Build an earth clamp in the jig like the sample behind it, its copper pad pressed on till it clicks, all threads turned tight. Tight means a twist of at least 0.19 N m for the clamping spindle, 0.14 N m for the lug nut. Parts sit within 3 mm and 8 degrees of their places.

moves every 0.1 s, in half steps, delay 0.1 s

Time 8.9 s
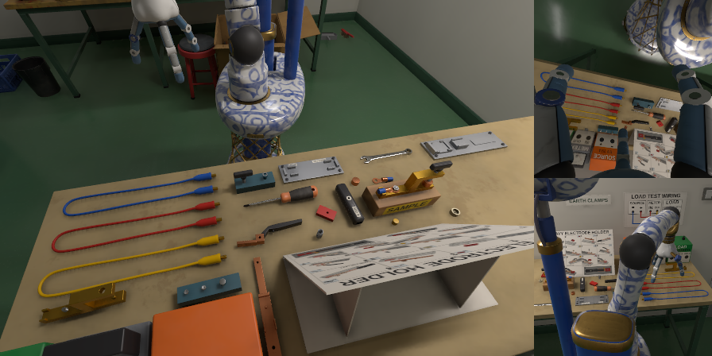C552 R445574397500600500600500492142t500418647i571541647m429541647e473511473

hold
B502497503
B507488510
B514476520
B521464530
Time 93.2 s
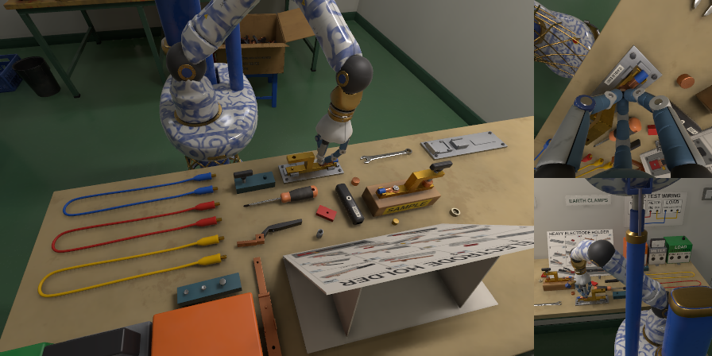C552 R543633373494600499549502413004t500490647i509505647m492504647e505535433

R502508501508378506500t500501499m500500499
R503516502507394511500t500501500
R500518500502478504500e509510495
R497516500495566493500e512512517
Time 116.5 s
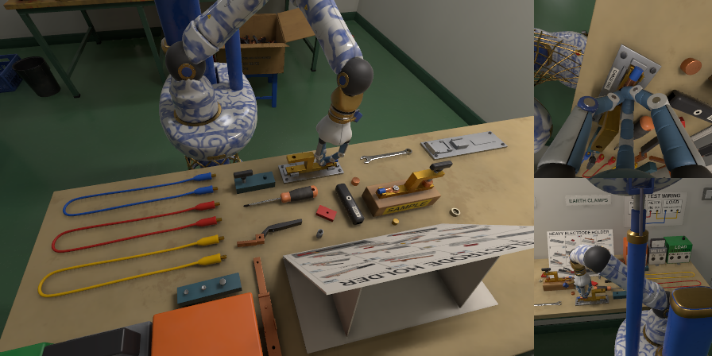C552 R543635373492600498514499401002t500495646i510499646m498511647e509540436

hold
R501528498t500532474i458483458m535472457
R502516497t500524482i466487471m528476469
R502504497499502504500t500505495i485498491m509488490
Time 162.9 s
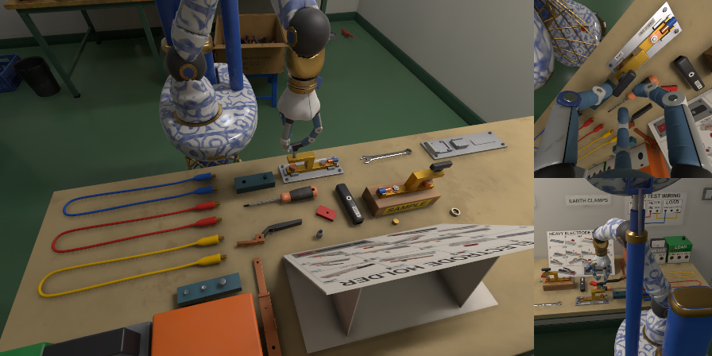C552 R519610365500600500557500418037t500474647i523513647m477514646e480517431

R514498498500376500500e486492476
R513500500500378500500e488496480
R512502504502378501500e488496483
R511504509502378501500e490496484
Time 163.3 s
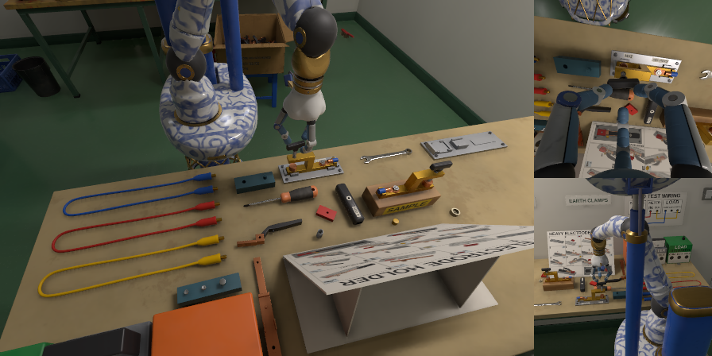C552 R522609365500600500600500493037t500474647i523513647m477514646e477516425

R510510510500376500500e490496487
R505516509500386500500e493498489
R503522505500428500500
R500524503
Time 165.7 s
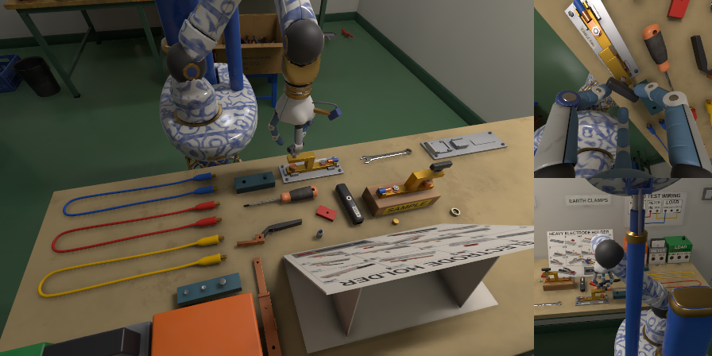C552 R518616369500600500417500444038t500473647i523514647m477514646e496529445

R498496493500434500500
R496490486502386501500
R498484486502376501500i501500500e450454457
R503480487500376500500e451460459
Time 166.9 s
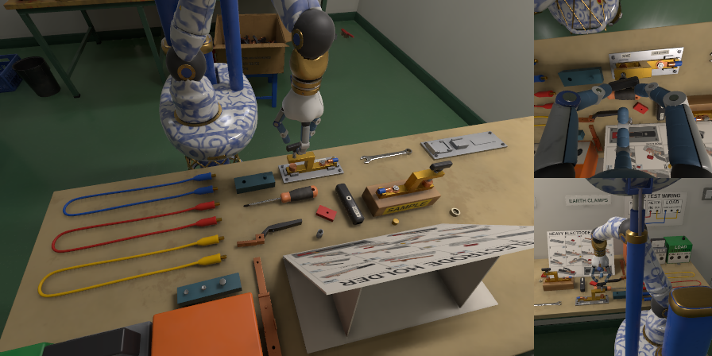C552 R522610365500600500596500471038t500473647i524514647m477514646e478516427

R509502507500378500500e487496484
R508510509500378500500
R507518511500386500500
R502522507500426500500
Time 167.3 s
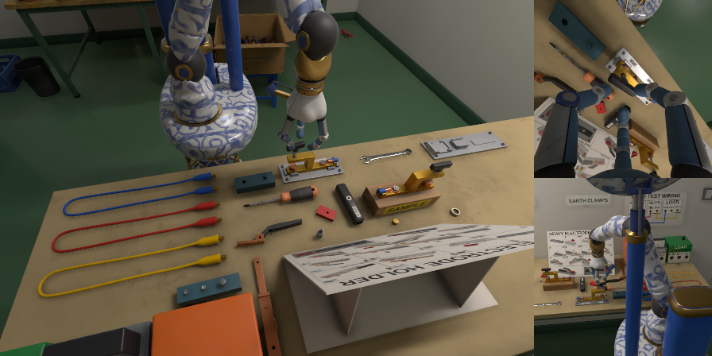C552 R524612367501600500582500557038t500473647i524514647m477514646e475515423

R500522503500480500500
R497516495500546500500
R495506491500596500500e523508513
R492500491500618500500e523510519
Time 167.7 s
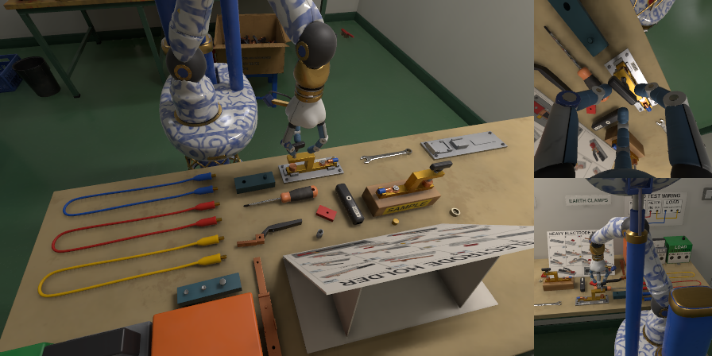C552 R524616366500600500584500555038t500473647i524514647m477514646e476516422

R491500493500622500500e521508519
R488500493500624500500i499500500e518508519
R487500497500624500500t500501500e518508522
R487500500498624499500i498500499e519510528
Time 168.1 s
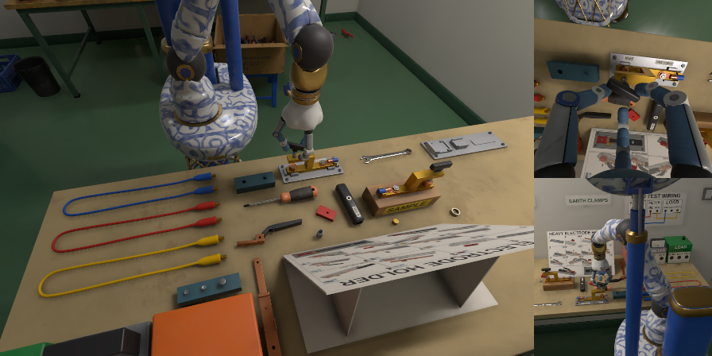C552 R521616365500600500595500469039t500473647i525514647m477514646e481518426

R488500503498624499500e522512530
R489500507500624500500i498500499e527516534
R491500508500622500500e530520537
R493500509500622500500i498500500e534524540
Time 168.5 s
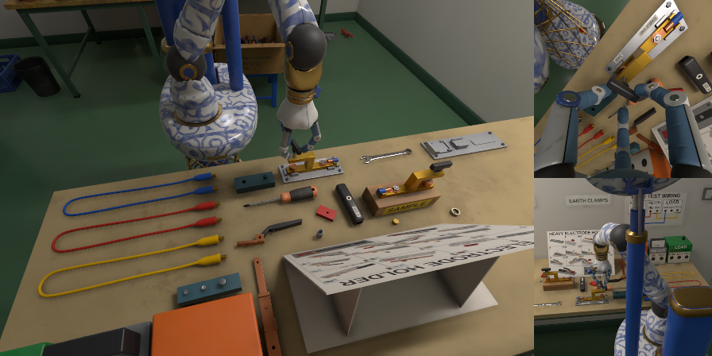C552 R519616366500600500534500406038t500473647i523514646m477514646e485520432

R494500511500622500500e538530543
R497500510498622499500e542536544
R498502512498622499500t500501499i498499500e545540543
R502502514500624500500e547546540
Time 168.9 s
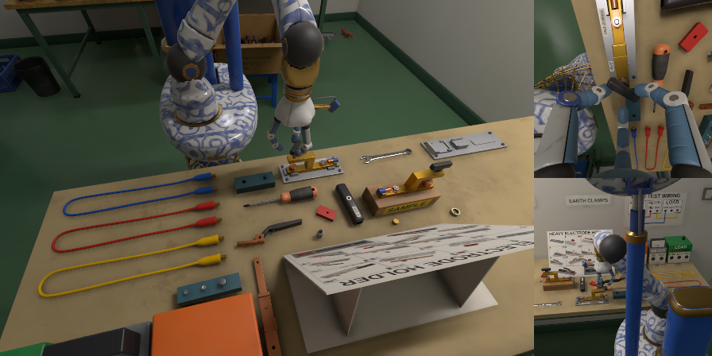C552 R518616368501600499449500414038t500473647i524514647m477514646e493526441

R504500511500608500500e541544532
R502498501500524500500e508510506
R496496492500432500500t500501500
R494490488502386501500
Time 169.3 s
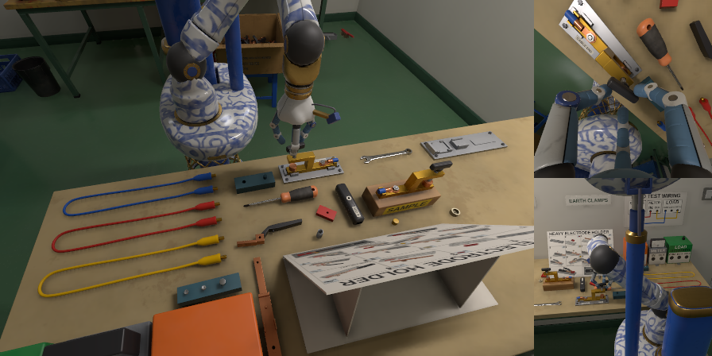C552 R518616370500600499418500443037t500474646i522513647m477514646e500533447

R497484488502376501500t500500501i501500499e450452460
R503480487500378500500i501500500e453460460
R506480487500376500500t500499500e451464459
R506484489500376500500e456470459
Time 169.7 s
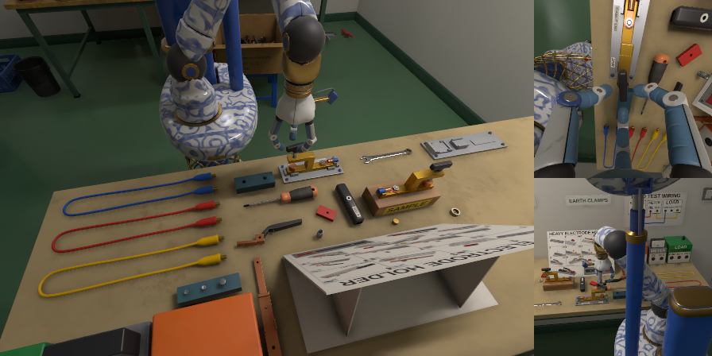C552 R518613367500600500493500400037t500474647i523513646m477514646e490523439

R509490492502378501500
R512494494502380501500
R514498496500378500500e475486470
R511500499500378500500e480490477
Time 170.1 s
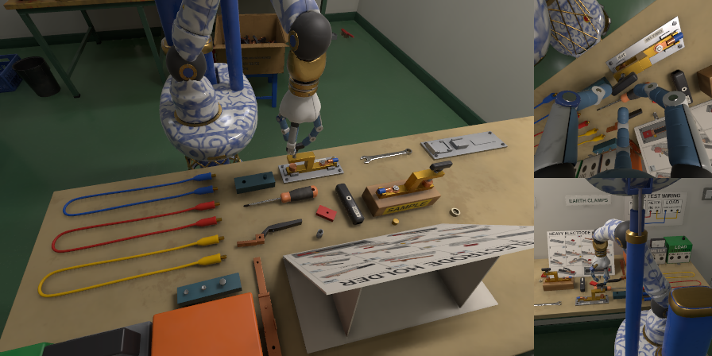C552 R520611365500600500573500432038t500473646i523513647m477514646e481518430

R512500502500376500500e482492478
R512500504500378500500e482492481
R511502509500378500500e485494483
R510510510500378500500e488496483
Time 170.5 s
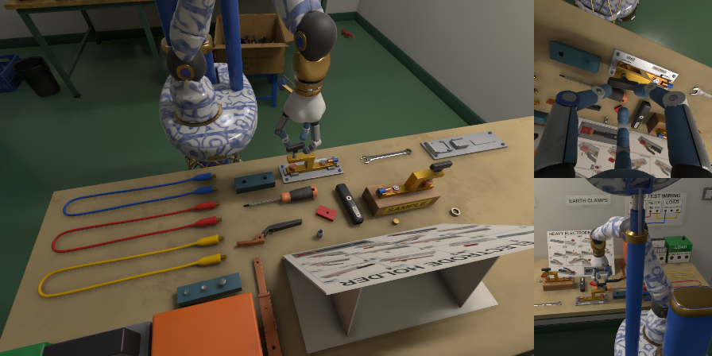C552 R523611366500600500599500515038t500473646i523513647m477514646e478516426

R505518509502386501500e494498485
R502522507500428500500
R500524503500472500500
R499516502
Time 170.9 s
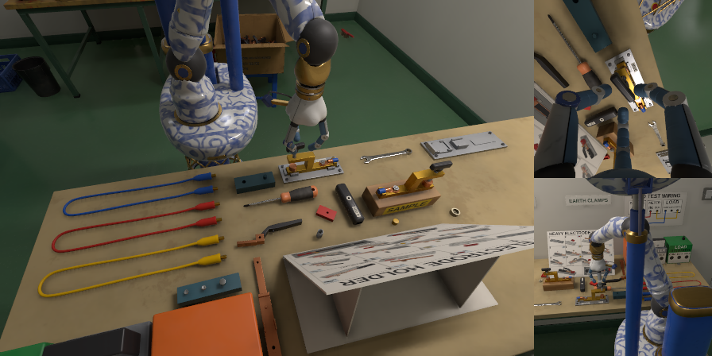C552 R524615367500600500569500573038t500473646i523513647m477514646e476516423

hold
hold
hold
R499500494500550500500
R496500489500600500500e517508514
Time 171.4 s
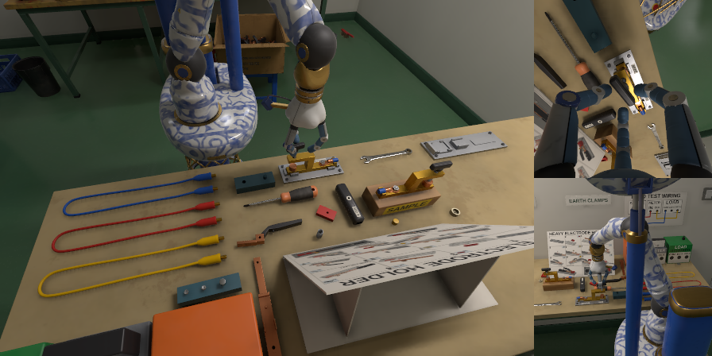C552 R524616367500600500568500573038t500473646i523513647m477514646e477516422

R493500489498620499500e521510519
R491500493498624499500e519508521
R488500496500622500500e519508521
R487500497500622500500e520510523
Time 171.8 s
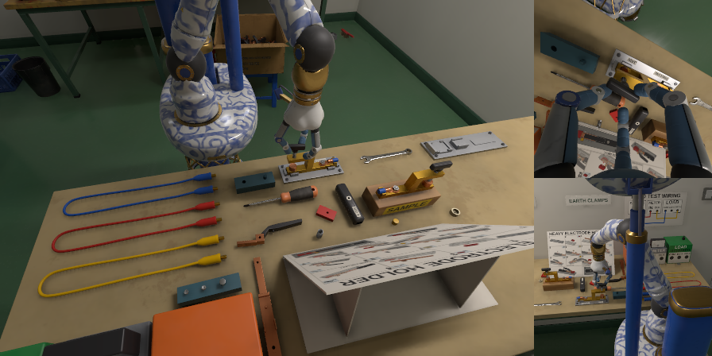C552 R523617365501600500600499502038t500473646i524513647m477514646e481518426

R487500500500622500500i499501499e522512527
R488500503500624500500t500501500e525514530
R488500506500624500500e528516535
R488500508498622499500e531522538
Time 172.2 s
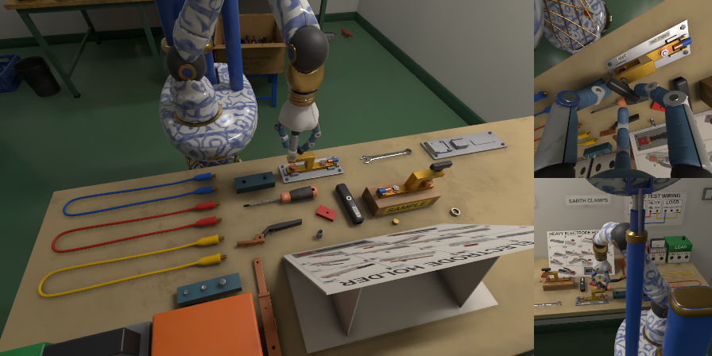C552 R520617365500600500563500423038t500473646i524513646m477514646e486520431

R493500509498624499500e536528542
R494500511500624500500e540534542
R497500513500622500500i498500500e543538542
R500500513500622500500i499500500e543542542
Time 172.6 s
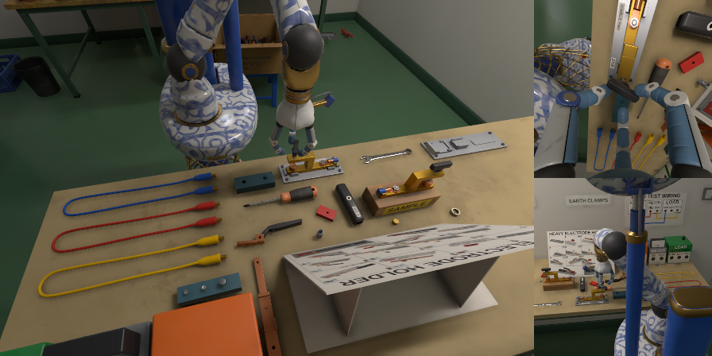C552 R518617368500600500469500405038t500473647i524514646m477514646e495528442

R503500512500624500500e544548538
R504500508500606500500e539546531
R502500501500522500500i498499500
R496496492500432500500
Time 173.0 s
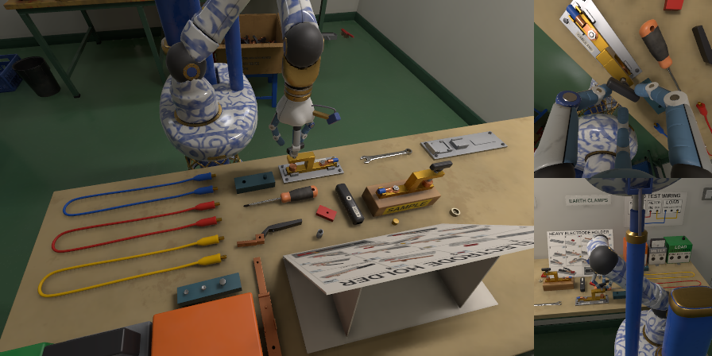C552 R518617370500600500413500452038t500473647i524514647m477514646e502535448

R494490488500388500500
R497484488500378500500i501500500e450450463
R503480487502376501500i501500500e453456460
R504482488502376501500e454462458
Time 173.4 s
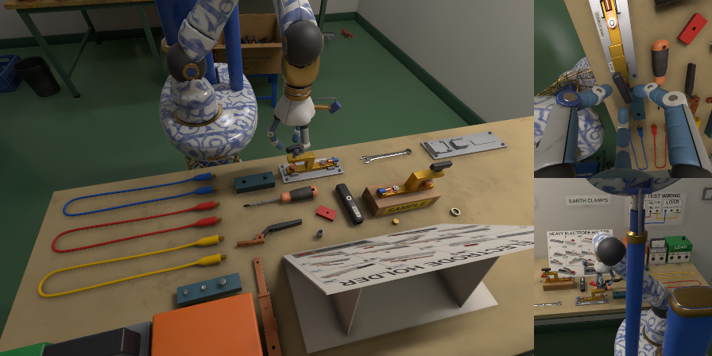C552 R518615368501600500460500408037t500474647i522513646m477514646e494527442

R507484488500376500500e454468461
R509488492500378500500e460474463
R512494494500378500500e467480464
R512498497500378500500e473484466
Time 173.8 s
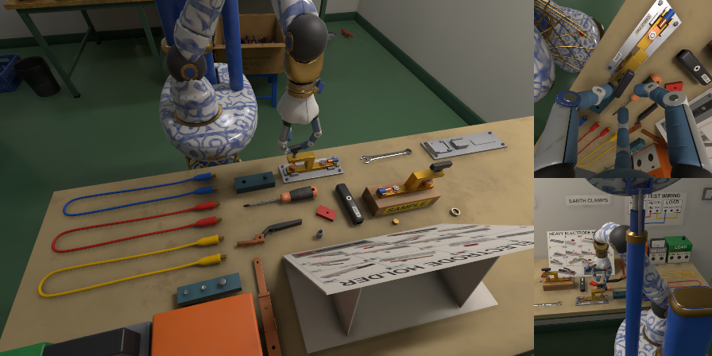C552 R519612365500600500548500412037t500474647i523513647m477514646e485520433

R512500497500378500500e477488471
R512500502500378500500e480490474
R512500504500378500500e482492478
R512502507500378500500e485494480
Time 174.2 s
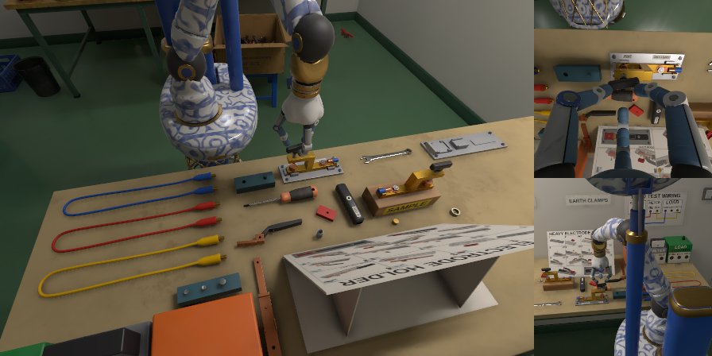C552 R522612365501600500600499493037t500474647i523513647m477514646e478516426

R510510510499378502500e488496483
R507518511500384500500e491498485
R502522507502428501500
R499524502500480500500
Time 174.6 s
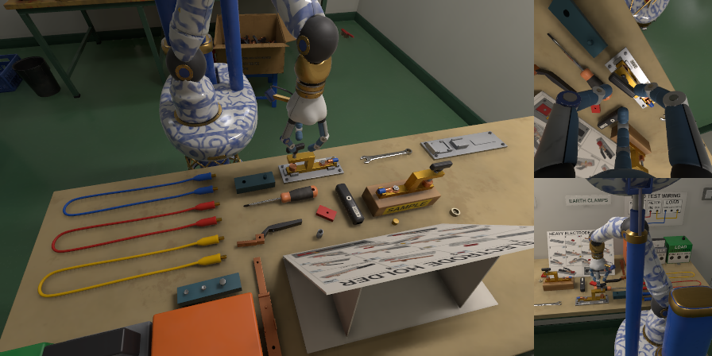C552 R524614367501600500577500564037t500474647i523513647m477514646e477516424

R498516496500546500500
R495506491500596500500
R490500490500618500500e520508516
R489500491498622499500e523508523
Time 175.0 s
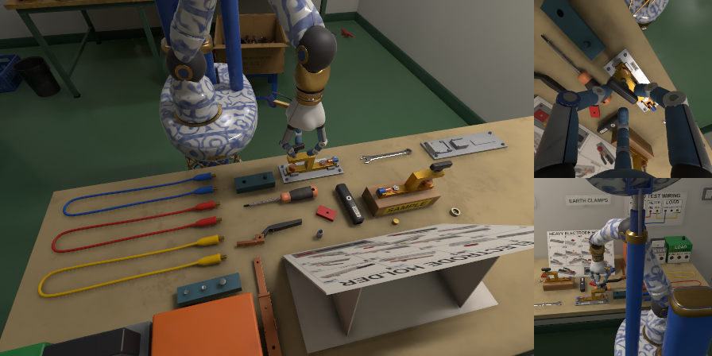C552 R524617366500600500589500545037t500474646i523513647m477514646e479517424

R488500496498622499500t500499500e521510525
R487500497500624500500e521512525
R487500500500624500500i498500500e523514529
R488500503500624500500e526516531
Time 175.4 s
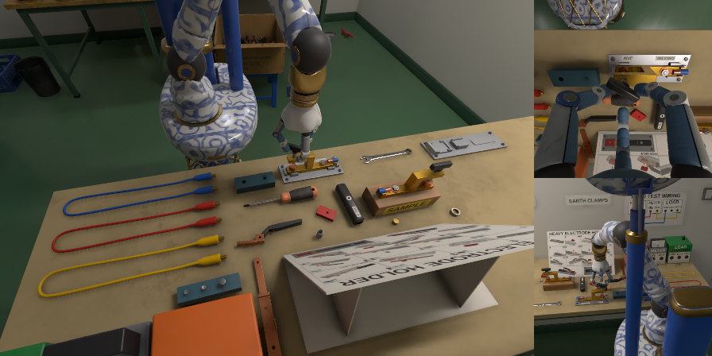C552 R521617365500600500591500458038t500473646i524513647m477514646e484519428

R488500506500622500500i498501500e530518537
R488500508500622500500e533524539
R491500511498622499500e536528542
R494500511498622499500e538534543
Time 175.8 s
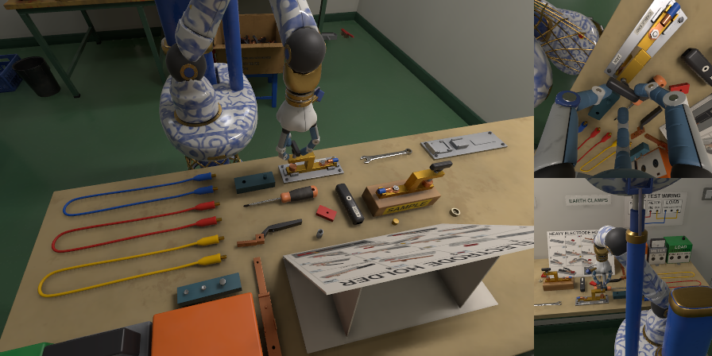C552 R519618366500600500524500403038t500473646i524514647m477514646e490523436

R497502513500622500500e542540541
R500502513500622500500i498500499e544546541
R503500512500624500500e544550538
R505500509500608500500e538546530
